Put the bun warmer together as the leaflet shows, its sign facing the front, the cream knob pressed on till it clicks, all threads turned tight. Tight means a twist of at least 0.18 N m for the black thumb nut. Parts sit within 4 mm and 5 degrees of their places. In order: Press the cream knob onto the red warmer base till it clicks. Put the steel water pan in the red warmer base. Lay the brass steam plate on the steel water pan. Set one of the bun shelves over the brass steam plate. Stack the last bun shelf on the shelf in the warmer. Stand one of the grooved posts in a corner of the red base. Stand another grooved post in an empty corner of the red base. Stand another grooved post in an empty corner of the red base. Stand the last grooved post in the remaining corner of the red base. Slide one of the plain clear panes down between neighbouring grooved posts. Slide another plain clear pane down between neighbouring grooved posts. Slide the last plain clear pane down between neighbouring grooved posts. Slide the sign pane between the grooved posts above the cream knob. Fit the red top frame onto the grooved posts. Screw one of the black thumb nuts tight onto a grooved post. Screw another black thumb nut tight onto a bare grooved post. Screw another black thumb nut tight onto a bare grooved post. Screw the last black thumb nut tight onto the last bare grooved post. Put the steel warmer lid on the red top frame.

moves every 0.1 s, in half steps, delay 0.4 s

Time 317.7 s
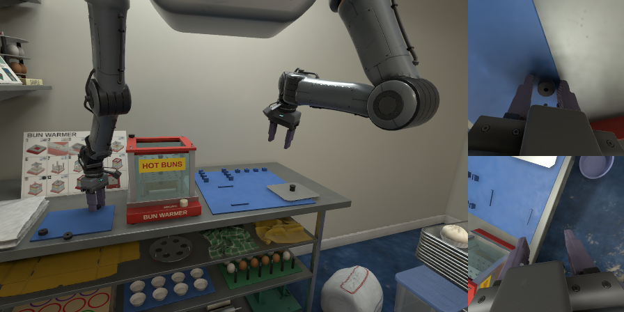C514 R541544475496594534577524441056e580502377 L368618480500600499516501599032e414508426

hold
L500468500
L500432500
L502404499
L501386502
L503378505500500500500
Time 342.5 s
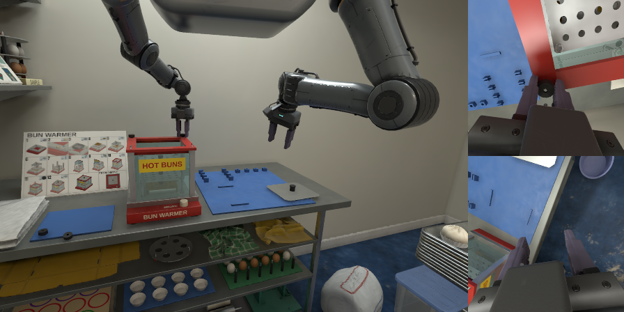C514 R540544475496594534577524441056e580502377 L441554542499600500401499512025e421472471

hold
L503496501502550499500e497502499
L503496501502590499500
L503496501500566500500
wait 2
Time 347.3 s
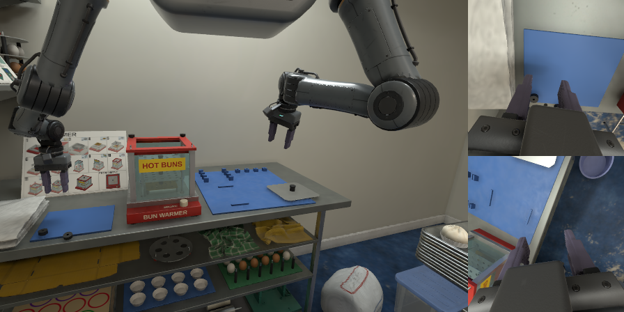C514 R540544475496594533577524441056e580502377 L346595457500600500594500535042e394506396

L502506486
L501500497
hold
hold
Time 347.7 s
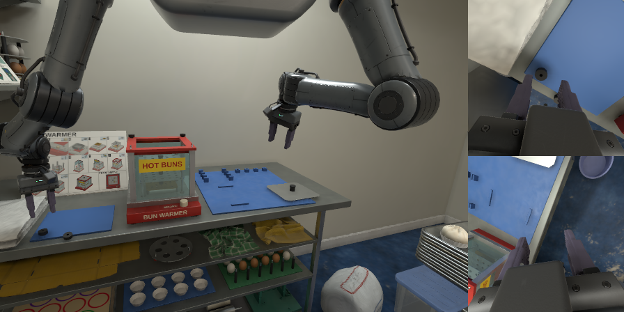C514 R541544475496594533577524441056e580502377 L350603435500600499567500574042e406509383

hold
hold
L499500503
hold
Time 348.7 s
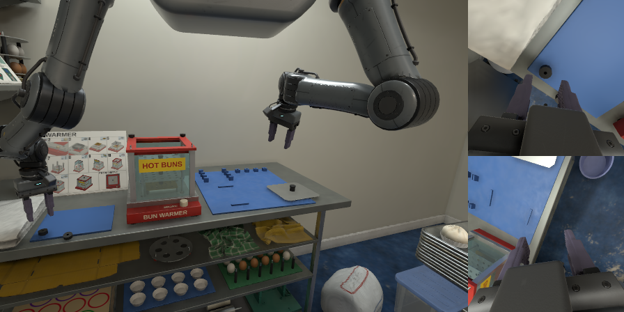C514 R541544475496594534577524441056e580502377 L350604433500600500564500577042e407510382

L500530500500500500460
L500510500501500502460
hold
L500500500500500500462
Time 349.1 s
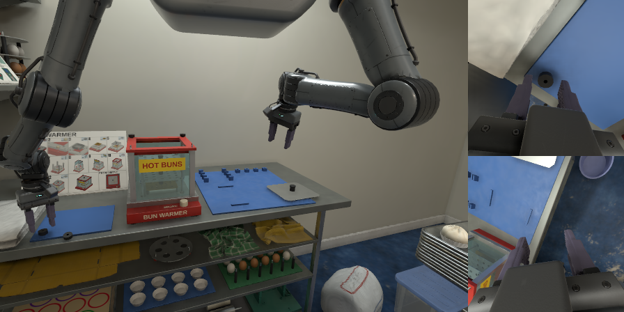C514 R541544475496594534577524441056e580502377 L350615432500600499564500577042e403509385

hold
hold
hold
hold
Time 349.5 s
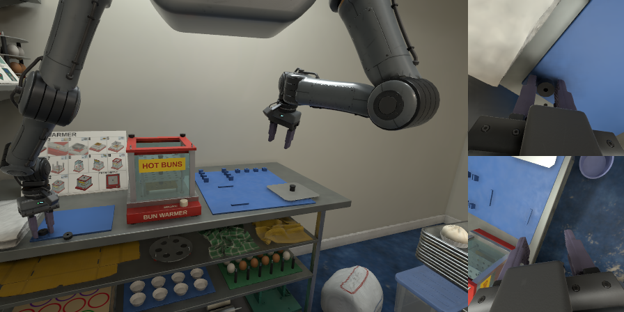C514 R541544475496594534577524441056e580502377 L350619432500600500564500577025e402509387

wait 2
L504466505
L511432515500496500500
L529418533500480500500
L546414556500464500500
L557416570499458498500
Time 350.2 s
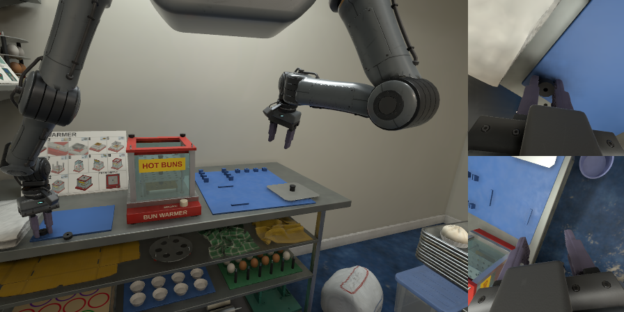C514 R541544475496594534577524441056e580502377 L350618433500600500564500577024e402509387

L557418575499456498500
L556420578500456500500
L557422579500456500500
L555420580499456498500
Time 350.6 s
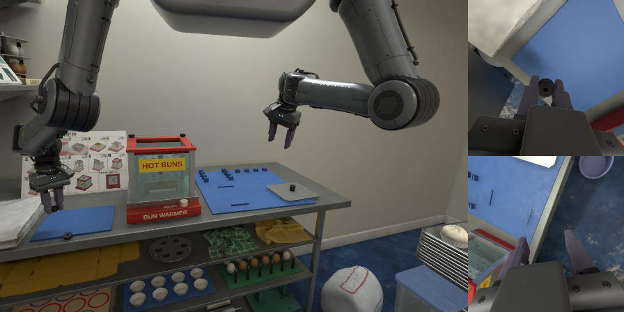C514 R541544475496594534577524441056e580502377 L357599442499600500549500587024e414512385

L553420581499458498500
L553420581500458500500
L553422581500458500500
L552422579500458500500
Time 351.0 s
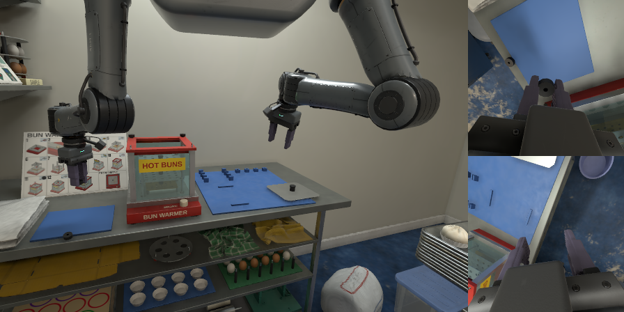C514 R541544475496594534577524441056e580502377 L370582459500600500518500598024e428514394

L550422578500460500500
L546432571500462500500
L542448562500466500500
L545468563500468500500
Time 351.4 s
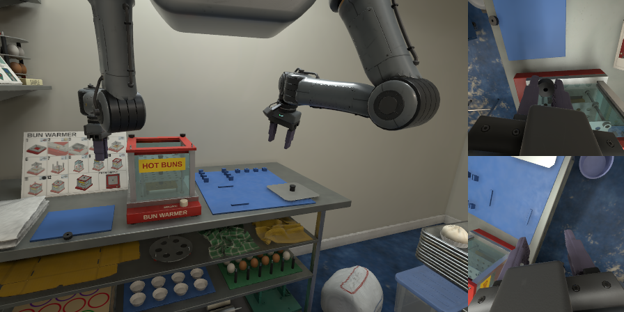C514 R541544475496594534577524441056e580502377 L381564477500600500485500599024e432514402

L550486569502470499500
L564492580502474499500
L575490591500480500500
L582488594500490500500
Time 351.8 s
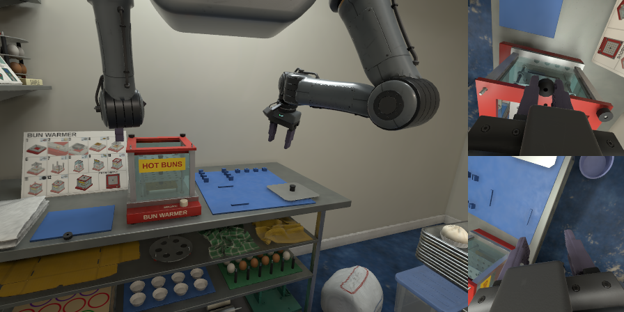C514 R541544475496594534577524441056e580502377 L392550492499600499458500591024e429513411

L584488589
L591490581
L597488576
L599488571
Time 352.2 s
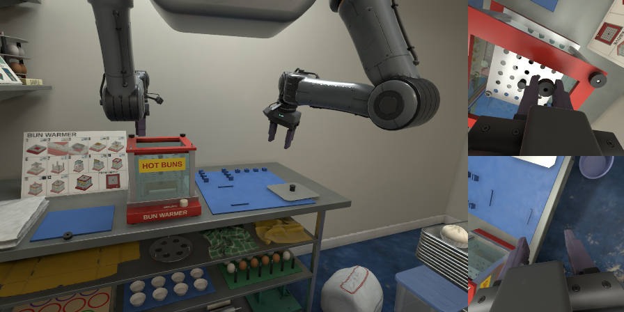C514 R541544475496594534577524441056e580502377 L407548510499600499442500582024e426511422

L594488564
L576492549
L550494532
L525498515
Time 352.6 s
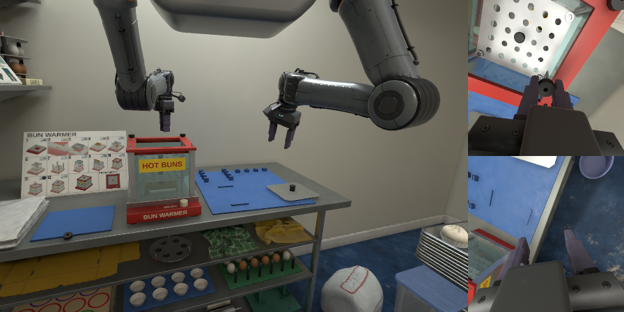C514 R541544475496594534577524441056e580502377 L427545528499600499442500582024e429504437

hold
hold
hold
hold
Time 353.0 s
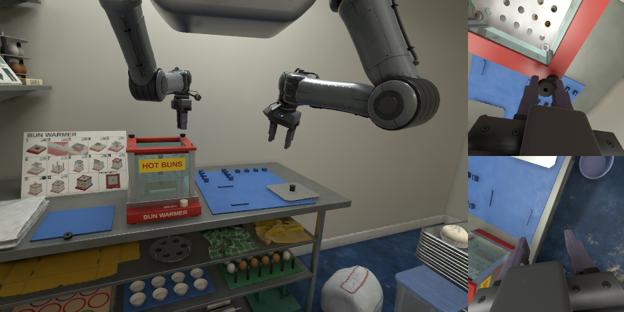C514 R541544475496594534577524441056e580502377 L442544538499600499442500582024e434498448

hold
B493502496
B482506488
B470511480
B459516473
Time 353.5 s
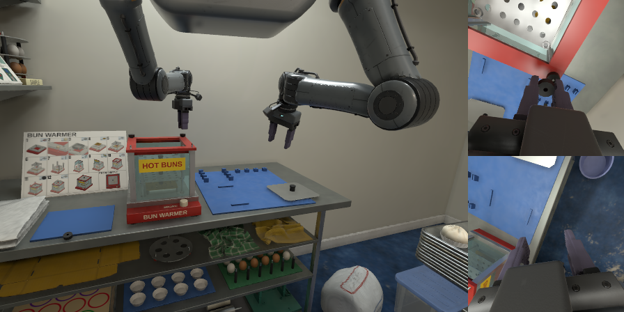C514 R541544475496594534577524441056e580502377 L442544538500600500442500582024e435497448

B451519468
B445521464
B443522463
B444522463
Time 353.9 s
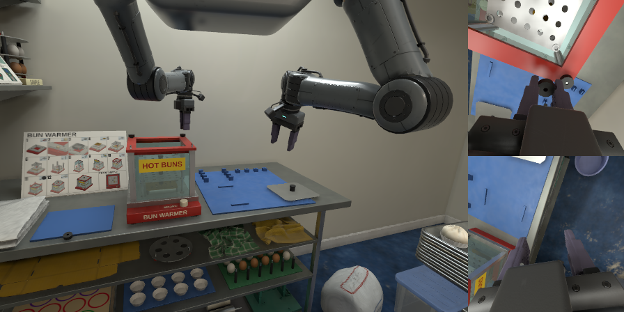C514 R542544464497594534575524438056e578502367 L446544531500600499446500584024e435497443

B447521464
B453518468
B461515474
B471511481
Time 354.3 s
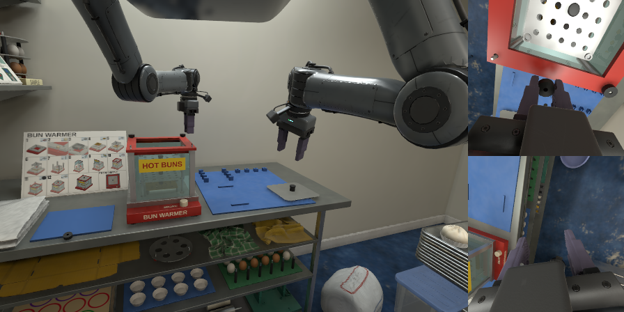C514 R542544432501594534567524430056e567502334 L454544509500600499456500590024e433497425

B483506488
hold
hold
hold
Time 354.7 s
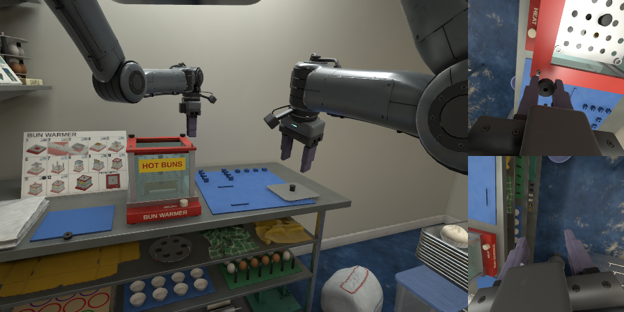C514 R539544407504594533561524424056e555502305 L459544492499600500464500593024e430498408

L499500498
hold
hold
L499510498
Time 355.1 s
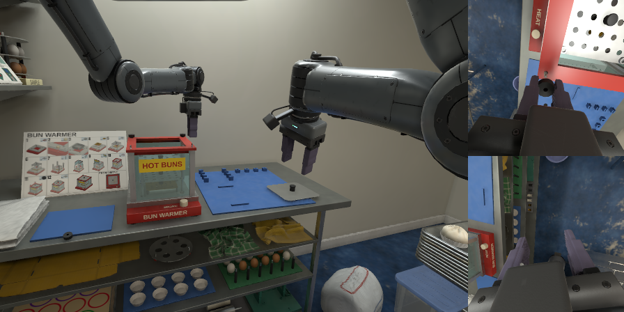C514 R539544404505594534560524423056e552502299 L460544490500600500465500594024e430498405

L499520498
L499516498
hold
hold
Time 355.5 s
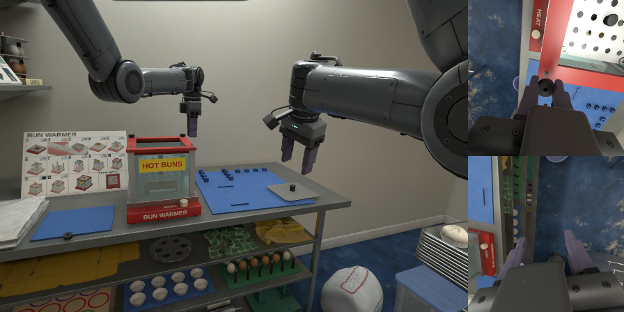C514 R539544404505594533560524423056e552502299 L460544490500600500465500594024e430498405

L500500500
L500504500
L501510502
L501512502
L503510501
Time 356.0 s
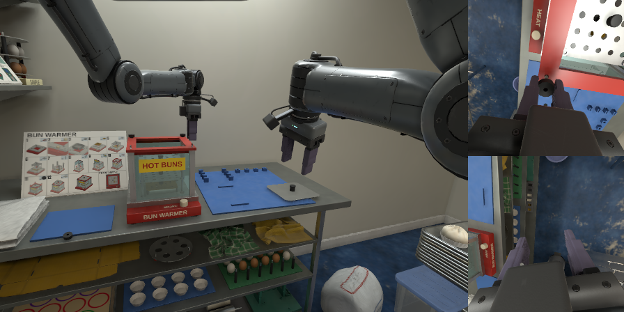C514 R539544404505594533560524423056e552502299 L460546490500600500465500594024e430498405

L503510501
L501510502
L501510502
L500510500
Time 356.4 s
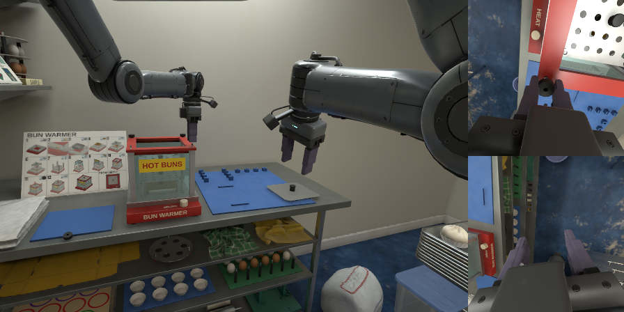C514 R539544404505594533560524423056e552502299 L460549490500600500465500594024e430498405

L499512498
L499512498
L500512500
L501508502
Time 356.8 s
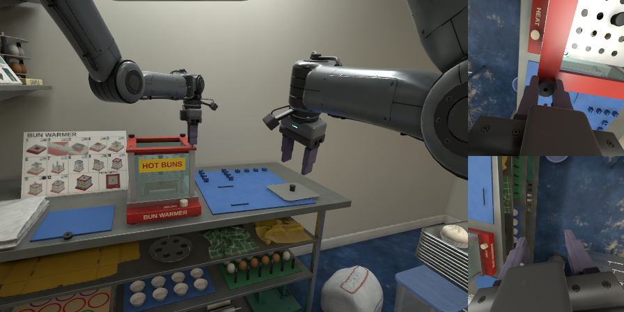C514 R539544404505594533560524423056e552502299 L460551490500600500465500594024e430498405

L500500500
hold
hold
hold
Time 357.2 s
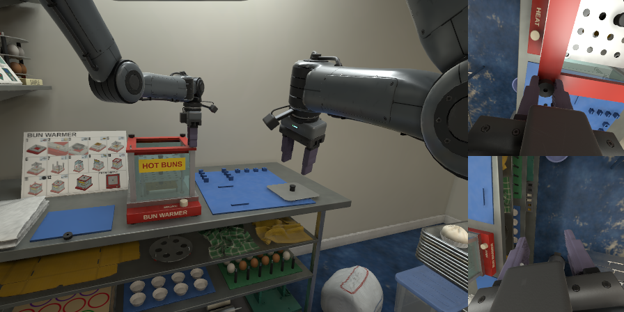C514 R539544404505594533560524423056e552502299 L460553490500600499465500594023e430498405

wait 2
L501500502500548500505
L501500502500596500500
L501500502500610500500
L500500500500610500500
L500500500499610498500
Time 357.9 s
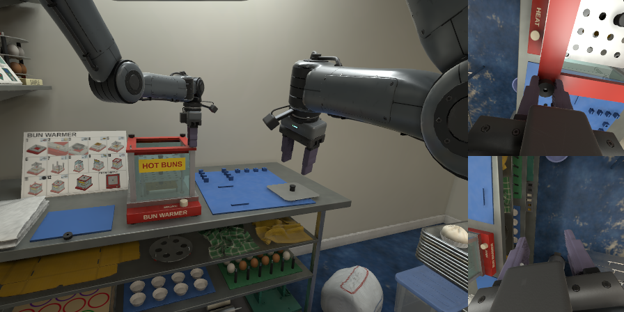C514 R539544404505594533560524423056e552502299 L460553490500600500465500594023e430498405

L500500500499610498500
L500500500500610500500
L500500500500610500500e494482525
L500500500497610499500
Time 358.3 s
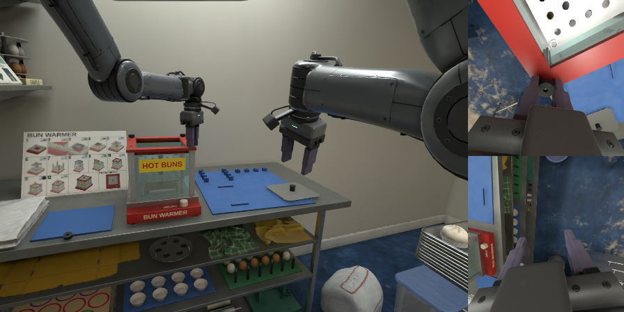C514 R539544404505594533560524423056e552502299 L460553490499600500542500591023e429497406

L500500500497610499500
L500500500500610500500
L500500500500610500500
L500500500498610501500
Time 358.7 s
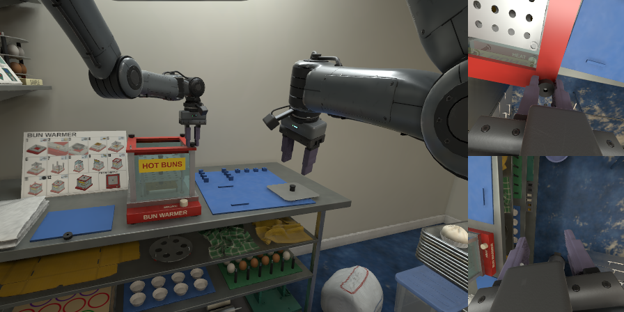C514 R539544404505594533560524423056e552502299 L460553490499600500596500529023e428495410

L500500500498610501500
L500500500500610500500
L500500500500610500500
L500500500498610501500
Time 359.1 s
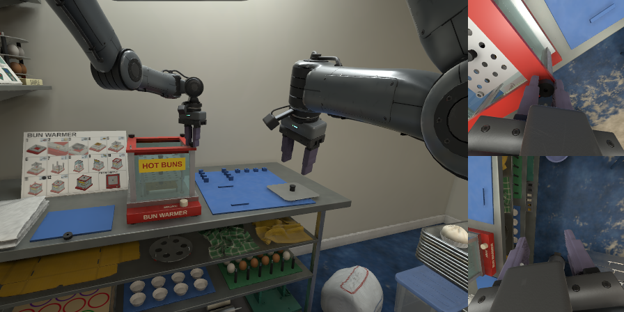C514 R539544404505594533560524423056e552502299 L460553490500600500585500447023e426490416

L500500500498610501500
L500500500500610500500
L500500500500610500500
L500500500500610500500
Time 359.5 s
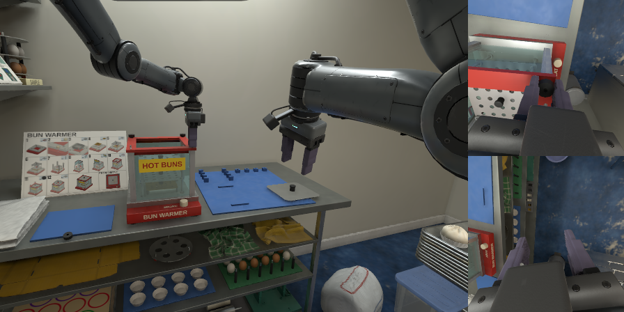C514 R539544404505594533560524423056e552502299 L460553490500600500516500401023e423483423

L500500500500610500500
L500500500500610500500
L500500500500612500500
L500500500500612500500
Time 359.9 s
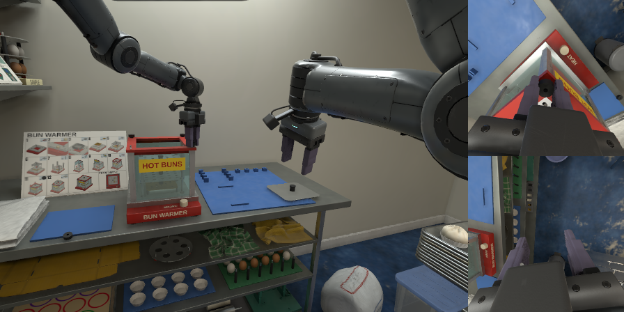C514 R539544404505594533560524423056e552502299 L460553490500600500437500423023e421477427

L500500500500610500500
L500500500500610500500
L500500500500612500500
L500500500500612500500e500492504
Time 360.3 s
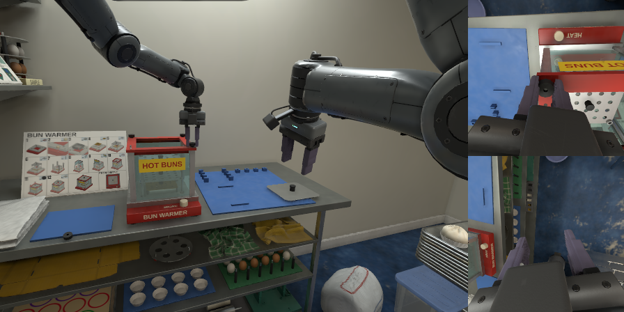C514 R539544404505594533560524423056e552502299 L460553490500600500400500496023e419473430

L500500500500612500500
L502500499500610500500
L502500499500604500511
L502500499500564500500
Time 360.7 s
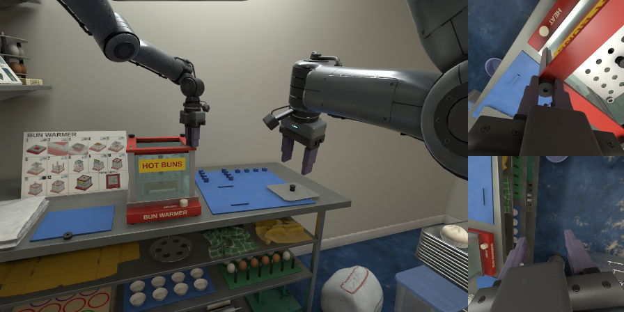C514 R539544404505594533560524423056e552502299 L460553490500600499431500572023e419469432

L500500500500522500500
hold
hold
hold
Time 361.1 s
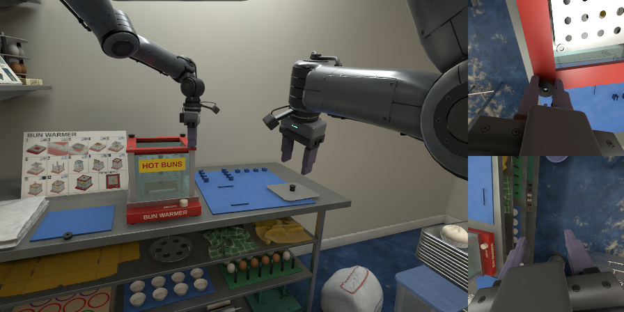C514 R539544404505594533560524423056e552502299 L460553490500600500507500600023e419467433

L500500500500492500500
L500500500500450500500
L500500500500408500500
L500500500501390502500
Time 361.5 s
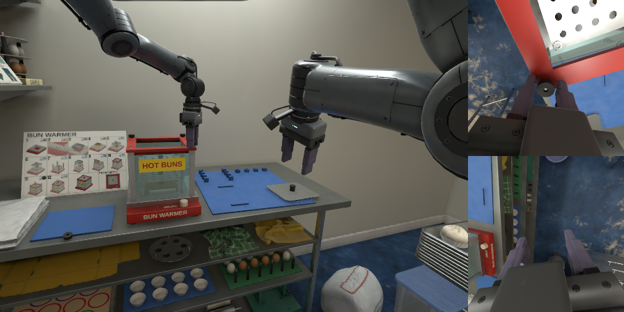C514 R539544404505594533560524423056e552502299 L460553490500600500517501599034e419467433

L500500500501386502500
L500500500500386500500
L500500500500386500500
L500500500501386502500
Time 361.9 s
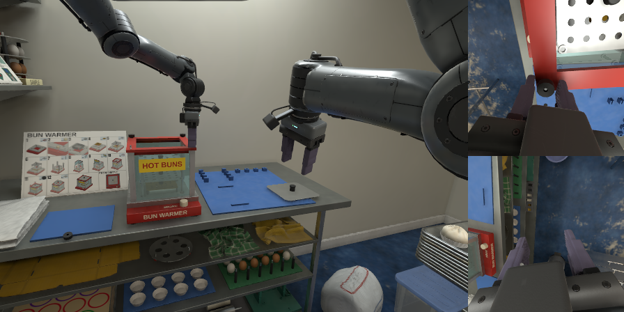C514 R539544404505594533560524423056e552502299 L460553490500600499480501598034e419468433

L502502499501386502500
L500502500502386499500
L500500500502386499500
L497500499500386500500e505522487
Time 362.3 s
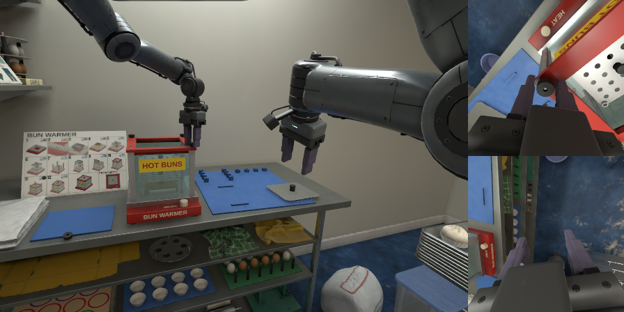C514 R539544404505594533560524423056e552502299 L460553490500600499412500548034e419470432

L501498502500386500500
L500502500501386502500
L500500500501386502500
L500500500500386500500
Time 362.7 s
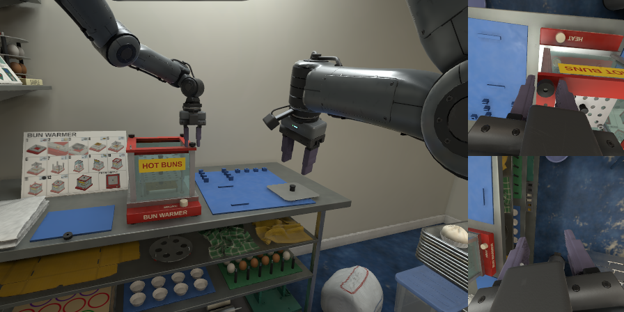C514 R539544404505594533560524423056e552502299 L460553490500600500407500463034e419473430

L500500500500388500500
L502500499500388500500e511528477
L500502500500386500500
L500502500501386502500
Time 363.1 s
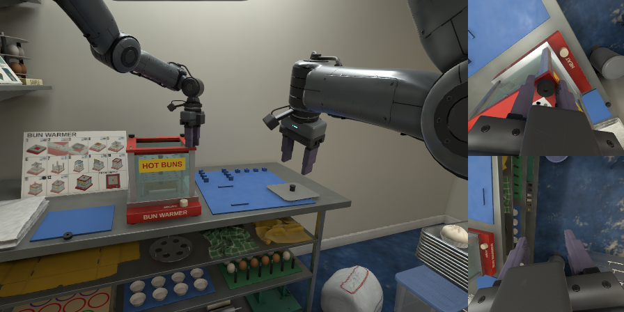C514 R539544404505594533560524423056e552502299 L460553490500600500468500405034e421478427

L500500500501388502500
L502500499500386500500
L500500500500386500500
L500500500503388501500
